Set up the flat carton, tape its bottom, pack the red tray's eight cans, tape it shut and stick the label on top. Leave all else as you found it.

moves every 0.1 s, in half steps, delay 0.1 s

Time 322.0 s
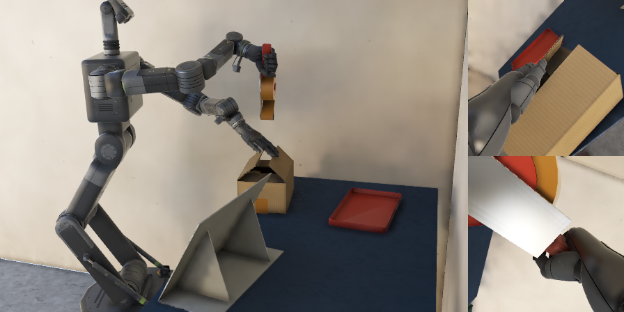C517 R532580764520539410597507524000t538565602i521541566m506540565r490536562l477534559e457577740 L511665767502600499413503549030t555396574i527356596m504347602r483356598l460379588e452623851

R508524550498500502500 L500538502498500496500e500500508
R508522542500500502500 L512538497491500486500i500501501e492514510
R506522542498500500500e498498544 L514536495489500483500
R504526542498498500500m500506492e500492544 L508540498489498481500t502500500i499502502
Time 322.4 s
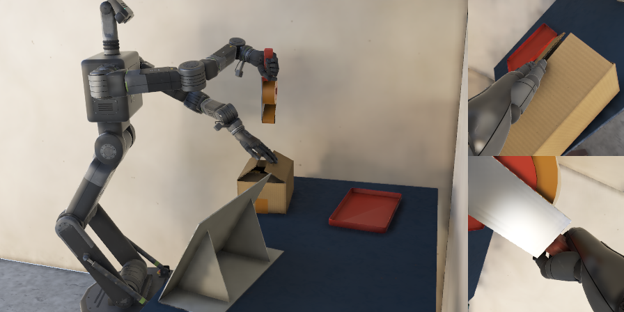C517 R534585776520535408597508524000t538565602i521541566m506540565r490536562l477534559e458578751 L510672768504600497413505549031t555396574i528355595m504347602r483356598l460379588e452623852

R504532542496498502500e498500544 L502544500489498479500i499503503
R506534540498500502500e496508546 L496546500489500477500t499500500i499504504
R506542540498500502500 L496548500489500477500t500500501
R506562532496500500500l500505485 L498546500491500482500l501500500
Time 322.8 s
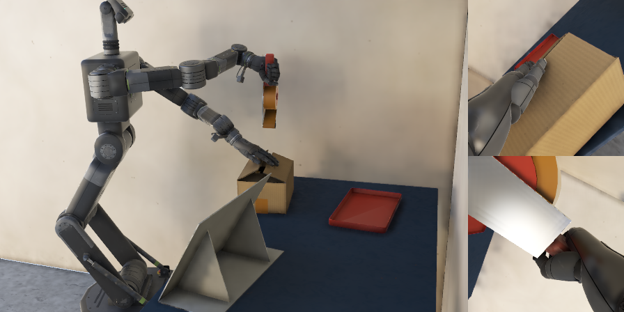C517 R535592784520531407597510524000t538565602i521541566m506540565r490536562l477534559e457578760 L512679767519597488415523548030t555395573i528355595m504346602r483356598l460379587e448630855

R503590522m499506492r500505488 L498542500496500490500t500501502i498503504l500499498
R501616512498498502500 L496540500498498494500t501501502
R498622506498498502500 L496540500i498503504
R496590504 L496532502500498500500i498503504l500499498
